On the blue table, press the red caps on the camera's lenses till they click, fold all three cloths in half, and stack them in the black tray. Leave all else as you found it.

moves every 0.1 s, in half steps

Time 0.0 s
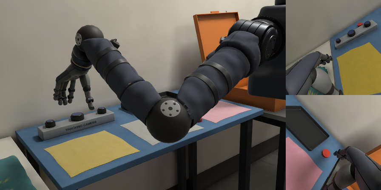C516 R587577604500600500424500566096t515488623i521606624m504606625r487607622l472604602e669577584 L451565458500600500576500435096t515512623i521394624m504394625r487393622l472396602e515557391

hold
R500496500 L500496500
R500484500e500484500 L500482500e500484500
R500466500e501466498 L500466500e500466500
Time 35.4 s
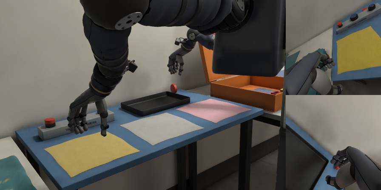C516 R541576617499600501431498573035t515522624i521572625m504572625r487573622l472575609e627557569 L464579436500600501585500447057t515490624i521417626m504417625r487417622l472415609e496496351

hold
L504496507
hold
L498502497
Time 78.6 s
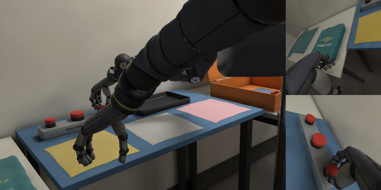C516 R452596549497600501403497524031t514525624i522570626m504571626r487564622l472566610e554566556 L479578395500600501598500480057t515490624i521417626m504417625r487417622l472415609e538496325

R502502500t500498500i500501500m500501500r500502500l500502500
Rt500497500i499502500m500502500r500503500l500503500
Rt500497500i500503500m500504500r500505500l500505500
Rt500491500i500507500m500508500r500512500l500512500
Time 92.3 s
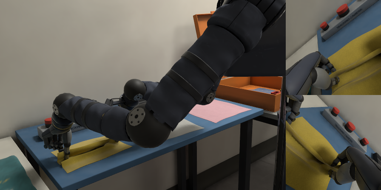C516 R472611493500600500426500567000t515539623i517556624m507544567r490541560l479541554e557579519 L432610463500600500565500424004t515466625i515438626m507456575r490460566l479461560e504559389

Rt502514495i502488496m500500498r500501498l500500498 Lt500494499i501508499
Rt501514495m500500497 Lt500494500i501509499
Ri501488495r500501498l500501498 Lt500495500i501508499
Rm500501498r500501498 Lt500496500i501508499
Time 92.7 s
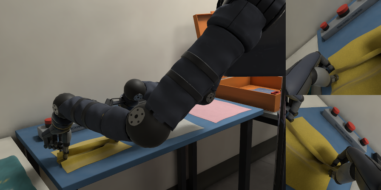C516 R472611493500600500426500567000t515539623i516555624m506544564r490542557l478541552e557579519 L432610463500600500565500424000t515460625i516443627m507456575r490460566l479461560e504559389

L500504500t500493499i501508498
Lt500493499i500504499
Rm500500499 Lt500493499
Lt501491497i502512497m500500499r500500499l500500499
Lt501485494i503519494m500500497r500500497l500500497
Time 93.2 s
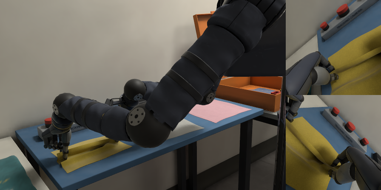C516 R472611493500600500426500567000t515539623i516555624m506545563r490543556l478542551e557579519 L432610463500600500565500424000t515459626i516443627m507456575r490460566l479461560e504559389

Lt502481492i504524491l501500497
Lm500500497r500500497
Lm500500497r500500497l501499498
Lm500500497r500500497l500500498
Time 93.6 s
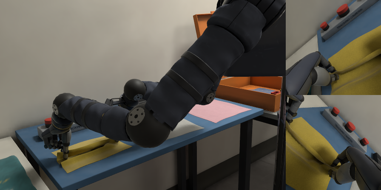C516 R472611493500600500426500567000t515539623i516555624m507545563r490543556l478542551e557579519 L432610463500600500565500424000t516461626i518447626m507456571r490460563l479460556e504559389

Lm500500497r500500497l500500498
Lm500500497r500500497l500500498
Lm500500497l500499498
R498496502 L500496500m500500497r500499497l500499498
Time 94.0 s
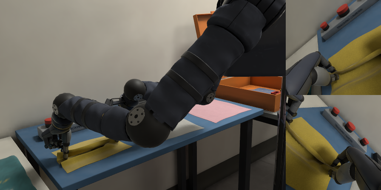C516 R472611493500600500426500567000t515539623i516555624m507545563r490543556l478542551e557579519 L432610463500600500565500424000t516461626i518447626m507456567r490460559l479460554e504559389

R498482500 L502482502m500500497l500499498
R498466498 L502466502
R498456498 L502456502m500499498r499499499l500499499
R498458498 L502458502l500499499
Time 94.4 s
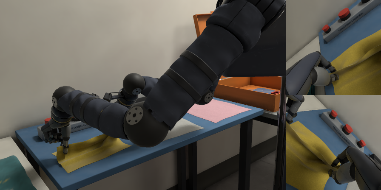C516 R471604493500600500426500567000t515539623i516555624m507545563r490543556l478542551e555578518 L433604463500600500565500424000t516461626i518447626m507456564r490459557l478459552e503557388

R498468498 L500466502r500498499
R500480498 L500480502
R500492500 L500492500
hold
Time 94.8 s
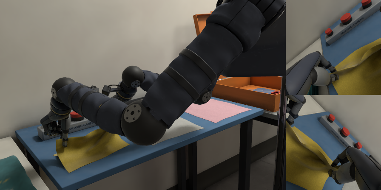C516 R471600492500600500426500567000t515539623i516555624m507545563r490543556l478542551e554578518 L433599464500600500565500424000t516461626i518447626m507455563r490458556l478458551e502556387

Lr499499500
hold
hold
L500500502
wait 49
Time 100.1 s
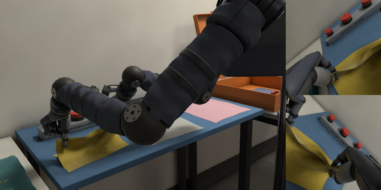C516 R471600492500600500426500567000t515539623i516555624m507545563r490543556l478542551e554578518 L433599464500600500565500424000t516461625i518447626m507455563r490457556l478458551e502556387

R495484507 L496486509
R487464517 L489466517
R481444527e468486515 L479446527
R477434536e461480518 L475434536
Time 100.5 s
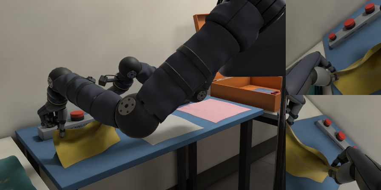C516 R468591497500600500426500567000t515539623i516555624m507545563r490543556l478542551e550576519 L429590468500600500565500424000t516461625i518447626m507455563r490457556l478458551e499553391

R470432541500500502500e459478519 L472432543
R468440544 L468442544500500502500
R470456543502500502500 L468458544502500502500
R468474544504502501500 L468474544503500503500
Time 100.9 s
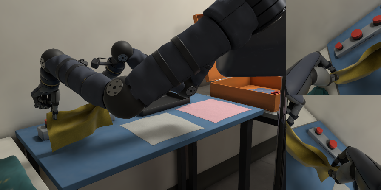C516 R461579506499600501426499567000t515539623i516555624m507545563r490543556l478542551e541571523 L423579478500600501565501424000t516461625i518447626m507455563r490457556l478458551e492546401

R465488546505502503500 L467488546503500503500
R465496548505500503500 L467498548505500503500
R470504543503500503500 L470504543505500505500
R476510534503500503500 L476510534505500505500
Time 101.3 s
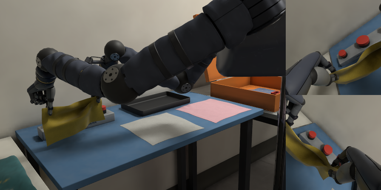C516 R454579516497600504427495568000t515539623i516555624m507545563r490543556l478542551e538569528 L415579488497600504565505424000t516460625i518447626m507455563r490457556l478458551e489541412

R488520519505500505500 L487520517505500505500
R497528503507500505500 L497528503505500505500
R505532493507500505500 L503532493505500505500
R510532488505500505500 L508532488505500505500
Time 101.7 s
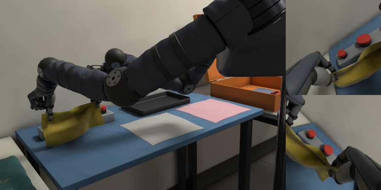C516 R453585517494599508427490567000t515539623i516555624m507545563r490543556l478542551e541570529 L415585488494600508564510424000t516460625i518447626m507455563r490457556l478458551e491543413

R517532476505500505500 L518530478507500505500
R525530466505500505500 L525530466507500503500
R528526459505500505500e523514491 L528528459505500503500
R530524459505500503500 L530526459505500505500
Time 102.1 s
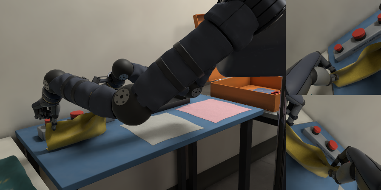C516 R458591510490599512427484567000t515539623i516555624m507545563r490543556l478542551e546574527 L420591481491599512564515425000t516460625i518447626m507455563r490457556l478458551e496552404

R531526461507500503500 L531526461507500505500
R530528459507500505500 L531526461507500505500
R528528459507500505500 L528526459507500505500e531524444
R529528461507500505500 L528528459507500505500
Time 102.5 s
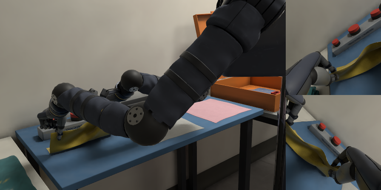C516 R465598501487598518428479566000t515540623i516555624m507545563r490543556l478542551e552577523 L426597472486598517563522426000t516460625i518447626m507455563r490457556l478458551e503559392

R531528461507500505500 L531530461507500505500
R529526461508500507500 L531528461509500504500
R527526464507500505500 L527526464507500505500
R525524466505500503500 L524524466505500503500
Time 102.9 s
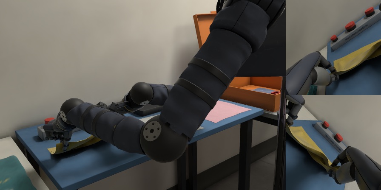C516 R471603493483596523429472564000t515540623i516555624m507545563r490543556l478542551e556579519 L433603464483596522563528427000t516460625i518447626m507455563r490457556l478458551e512563381

R522522469505500503500 L522522469505500503500
R520522471505500503500 L520522471505500503500
R519520473503500503500 L519520475505500503500
R516516478503500503500 L516516478
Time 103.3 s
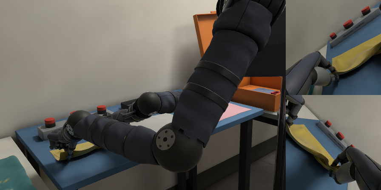C516 R475608487481595526430468564000t515540623i516555624m507545563r490543556l478542551e560580515 L437608458480595525562532428000t516460625i518447626m507455563r490457556l478458551e518565374

R510510488 L512510487
R503504495 L503504495502500500500
hold
hold
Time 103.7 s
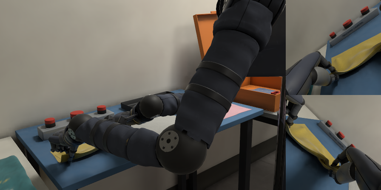C516 R476609486480594526430468563000t515540623i516555624m507545563r490543556l478542551e561580514 L438609457481595526562533429000t516460625i518447626m507455563r490457556l478458551e519565373

hold
Rt501511496i502490496m500500501 Lt501482493i501517493m500500501r500500501l500501501
Rt500503499i500498499m500499505r500498503l500499501 Lt500494496i499506497m500501505r500502503l501502504
Rt500494501i499506501m500499509r500498505l501498505 Lt500506499i499494499m500502508r500501505l501502506
Rt500491501i499507501m500499509r500498508l501498508 Lt500509499i499491499m500500506r500502507l501502507
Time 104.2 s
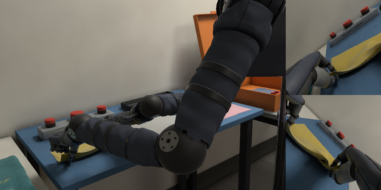C516 R476609486480594526430468563000t515537623i516558624m507544569r490541560l479540554e560580514 L438609457481595526562533429000t515463624i516445625m507457569r490458560l479460555e519565373

Rt500490501i499508501r500499507 Lt501510500i499489499m500500503
Rt500494501i500504501m500500503r500500504 Lt500506500i499493500m500500502r500502503
Rt500498500i500501500r500500502l500500501 Lt500502500m499500502r500500502l500500501
Rt500499500i500501500 Lt500502500i500498500m499500502r500500502
R502498500t500491500i500509500 L502498500t500510500i500490500m500500502
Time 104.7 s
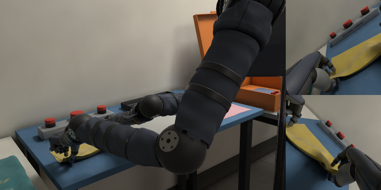C516 R476609486480594526430468563009t515530624i516564625m507544574r490540566l479539559e560580514 L438609457481595526562533429010t515470624i515436625m506456572r490460565l478461559e519565373

R503494497t500493500i500508500 L503494497t500507500i500493500m500500502
R507492492t500492500i500508500 L505492493t500508500i500492500
R508492490t500491500i499509500 L508492490t500509500i500492500
R505494493t500492500 L506494491
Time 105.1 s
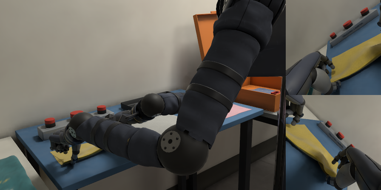C516 R477607484480594526430468563024t515520624i515574625m507544574r490540566l479539559e561580513 L439607456481594526562533429025t515480624i515425625m506456574r490460566l478461559e520564371

hold
hold
hold
R502498500 L500498502498500500500
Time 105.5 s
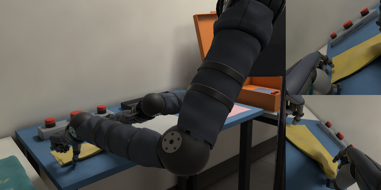C516 R477607484480594526430468563032t515515624i515579625m507544574r490540566l479539559e561580513 L439607455481595526562533429032t515486624i515421625m506456574r490460566l478461559e520564370

R503490497495500497500 L502490500495500497500
R503482495491500494500e494498501 L503480497491500494500
R503478497488500490500 L503476495488500492500
R504476499488498490500t500505500i500496500 L501478496488500490500t500495500i500504500
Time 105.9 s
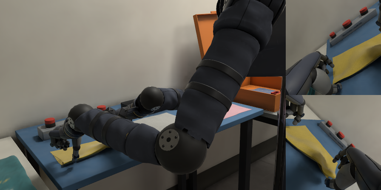C516 R478604483484597520428475565032t515515624i515579625m507544574r490540566l479539559e560580513 L440604455484597520563526427032t515486624i515421625m506456574r490460566l478461559e518563371

R505478503485500489500t501507499i501494499 L500478500485500489500t500493500i500505500
R504480511483500487500t501521496i502481496m500500498r500501498l500500498 L499480506483500487500t502479497i502520497m500500497r500500498l501499498
R506482517481500486500t500505500i501495500m499500500r500501500l500499500 L496482509481500486500t500496500i500504500m500500499r501500500l501500500
R506486519483500487500t501515497i502486497m500500498r500500498l500500499 L494484509481500486500t501483496i501517496m500500498r500500498l500500499
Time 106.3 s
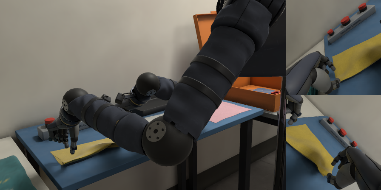C516 R479599485494600508427490567010t516529622i516565623m506544573r490541565l479539558e560580513 L440599455494599508565510425011t516471623i516435624m506456572r490460565l479461558e512560374

R503490516486500491500t499490502i499509502m500500502r500500501l500500501 L494488509485500489500t499509502i498491502m500500502r500500501l500500501
R502492510490500492500 L495492507490502492500t499509501l500500501
Rm500500502 Li499488502
R500498500 L500498500498500500500
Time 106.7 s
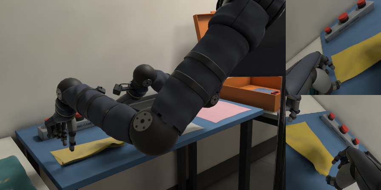C516 R480598487500600500426500567023t515521624i515573625m506544574r490541566l478539559e560580514 L439598456500600500565500424023t515479624i515427626m506456574r490460566l479461560e507558378

hold
hold
R495512495t501506500i500496500 L502512498t501494500i500504500
R489526488e490496508 L501526494t501495500i500505500
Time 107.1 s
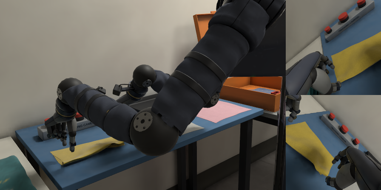C516 R480599486500600500426500567023t515520624i515574625m506544574r490541566l478539559e560580513 L439599456500600500565500424023t515480624i515426625m506456574r490460566l479461560e507558378

R486532484t500505500i500495500e481494516 L498534492t500495500i500505500
R487534486t500501500i500499500e486496509 L498536492t500499500i500502500
R490530490t500498500 L501532496t500501500i499500500
R494526493t500498500 L502528498i500499500
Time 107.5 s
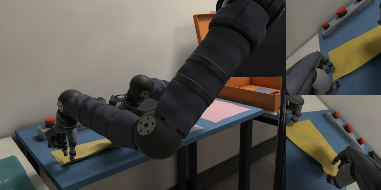C516 R477606483500600501426499568017t515525624i515570625m506544574r490541566l478539559e557579515 L439606454500600500565500424017t515476624i515430625m506456574r490460566l479461560e509560378

R500524498 L500524500
R502522500 L500522500
R500514500 L500512500
hold
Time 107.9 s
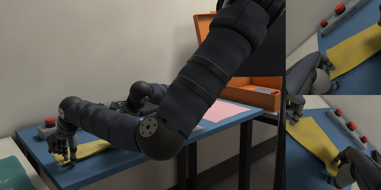C516 R477610483500600500426500567019t515523624i515570625m506544575r490541566l478539559e558579515 L439610454499600500565500424018t515477624i515430625m506456574r490460566l479461560e510561379

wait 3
R500502502i499500500 Li499499500
hold
R500502500
hold
hold
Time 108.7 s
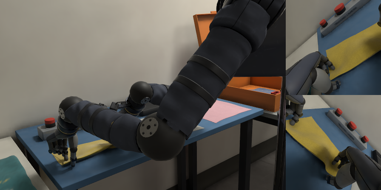C516 R477611483499600501426499567019t515523624i515570625m506544574r490541566l478539559e558580515 L439610454499600500565501424019t515477624i515430625m506456574r490460566l479461560e510561379

hold
R500504500
Li500499501
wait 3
R497502503495500495500 L500506500
R495500505490500492500t500504500i500496500 L498506502t500497500i500503500
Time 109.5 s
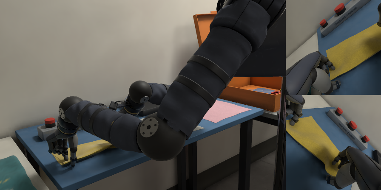C516 R477610483501600498426502568018t515523624i515570625m506544574r490541566l478539559e558579515 L439610454499600500565501424018t515477624i515430626m506456574r490460566l479461560e510561379

R495502505t501511498i502490498m500500499r500500499 L495504505t500496500i500506499
R493504506t502524493i504478493m500500497r500500497l501500497 L495504505t501485497i502516496m500500497r500500498l500500498
R493502506t500503500i500496500m499500500r500500501l501500500 L495504505t500496500i500504500m500500501r500501500l501500500
R495500505t499496502m500500501l500500501 L497504505t500498501m500500501
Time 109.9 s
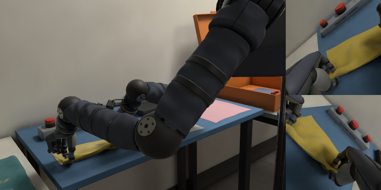C516 R475611484503600496426505567001t516535622i517559623m506543573r490540565l479539558e557579515 L438610456499600500565500424004t516468623i516441624m506457574r490460565l479461559e509561380

R497498503t500503500i500498500m500500501r500500501l500500501 L498500502t500493498i501506498m500500501r500499500
Rt503525490i504479491m500500497r500500497l500501498 Lt503475490i504522490m500500497r500499498l500500498
Rt504533484i506470485 Lt503470487i505527487r500500497
Rt502521491i501480491m500500497r500500497l501500497 Lt502482493i503516493m500500497r500500497l500500497
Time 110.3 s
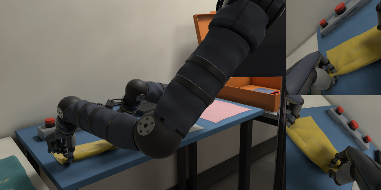C516 R475611485503600496426505567000t516539622i520555623m506543571r490540563l479540557e557579515 L437610456500600500565500424000t515462622i517448622m506457572r490460563l479461558e509561381

Rt501516494i497486494m500500497r500500497l501500498 Lt502487495i501511496m500500497r500500497l501500497
Rt502512496i500489496m500500497l500500498 Lt502491497i501506498m500500497r500500497
Rt503509498i501493498m500500497r500500497l500500498 Lt501494499i500504500m500500497r500500497l501499498
Rt503511497i501491497m500500497r500500497l500500498 Lt501490497i501507497m500500497r500500497l500500498
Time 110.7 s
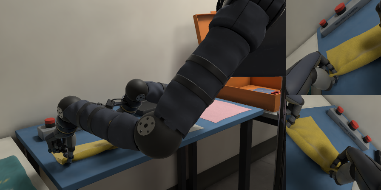C516 R475610484503600496426505567000t514539623i517555624m506544568r490540560l479540554e557579515 L438610456500600500565500424000t515463623i517448623m506456568r490460560l479460554e509561381

Rt503513496i502489496m500500497l500501498 Lt502488497i502509497m500500497l500500498
Ri502488496m500500497r500501497l500501498 Lt502486495i502510496m500500497r500499497l500500498
Rm500500497l500501498 Lm500500497
Rt503514495m500501498 Ll500499499
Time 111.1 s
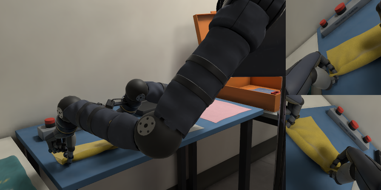C516 R475610484503600496426505567000t514539623i517555624m506544564r491541557l478541551e557579515 L437610456500600500565500424000t515462623i517448623m507456564r491459557l479460552e509560381

Ri502488495r499501499l500501499 Lm500499498r499499499l500499499
Rm500501499
R500498500r499502499 L500498500r499498499l500499499
R498484502500500502500 L497484505
R497466505503500503500 L493468508
R496452509505500503500 L492452512
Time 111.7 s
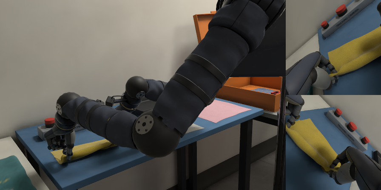C516 R475607485502600497426503568000t514539623i517555624m506545563r490543556l478542551e556579515 L437607457500600500565500424000t515462623i517447623m507455563r490457556l478459551e508560381

R492444512507500503500 L492446512502500500500
R489440515507500505500e473488510 L489440517504500501500
R485438517508500507500e470486513 L486436521507500505500
R483434524509500506500 L483434526508500507500i501511496
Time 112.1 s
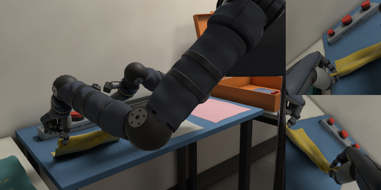C516 R472594488498600502426497568000t514539623i517555624m506545563r490543556l478542551e551577517 L434594460498600503565504424000t515462623i517447623m507455563r490457556l478459551e504556382

R481434527509500506500 L481434527509500506500
R483438526509500506500 L481436527509500506500
R485444524509500506500 L483444524508500507500t502486495i502512495
R487458517507500505500 L487458517505500505500
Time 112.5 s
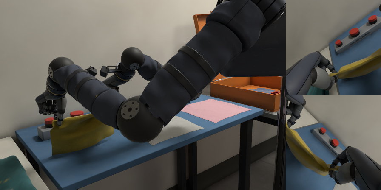C516 R468580494493599510427488567000t514539623i517555624m506545563r490543556l478542551e544573519 L430580466493599509565512425000t514462623i517448624m507455563r490457556l478459551e500553385

R492472512 L492472510505500503500
R497486505502500502500 L497486505
Ri502487495
R500500500
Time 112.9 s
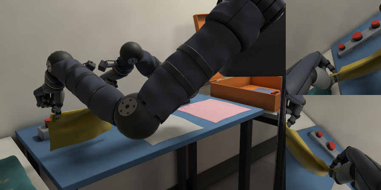C516 R467576496492599512427486567000t514539623i517555624m506545563r490543556l478542551e542572520 L429576468491599511564514425000t514462623i517447624m507455563r490457556l478459551e499552386

hold
Rt503514495
hold
L500500500
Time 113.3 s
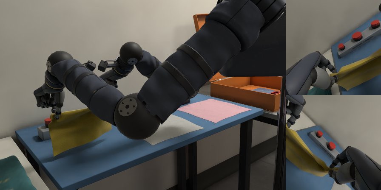C516 R467576496491599512427486567000t514539623i517555624m506545563r490543556l478542551e542572520 L429576468491599511564514425000t514462623i517447624m507455563r490457556l478459551e499552386

hold
hold
hold
hold
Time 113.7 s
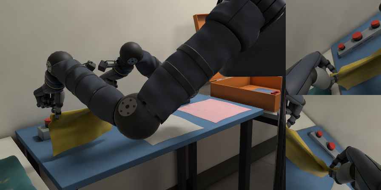C516 R467576496491599512427486567000t514539623i517555624m506545563r490543556l478542551e542572520 L429576468491599511564514425000t514461623i517447624m507455563r490457556l478459551e499552386

hold
hold
hold
hold
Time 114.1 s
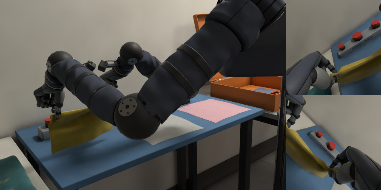C516 R467576496491599512427486567000t514539623i517555624m506545563r490543556l478542551e542572520 L429576468491599511564514425000t514461623i517447624m507455563r490457556l478459551e499552386

hold
hold
hold
hold
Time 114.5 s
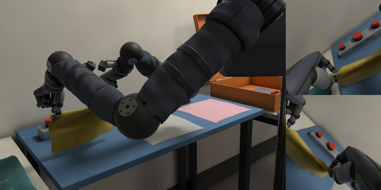C516 R467576496491599512427486567000t514539623i517555624m506545563r490543556l478542551e542572520 L429576468491599511564514425000t514461623i517447624m507455563r490457556l478459551e499552386

hold
hold
hold
hold
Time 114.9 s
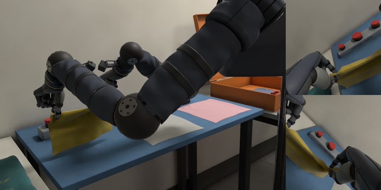C516 R467576496491599512427486567000t514539623i517555624m506545563r490543556l478542551e542572520 L429576468491599511564514425000t514461623i517447624m507455563r490457556l478459551e499552386

hold
hold
hold
hold
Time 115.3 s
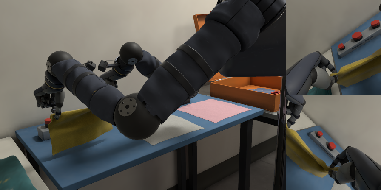C516 R467576496491599512427486567000t514539623i517555624m506545563r490543556l478542551e542572520 L429576468491599511564514425000t514461623i517447624m507455563r490457556l478459551e499552386

hold
hold
hold
hold
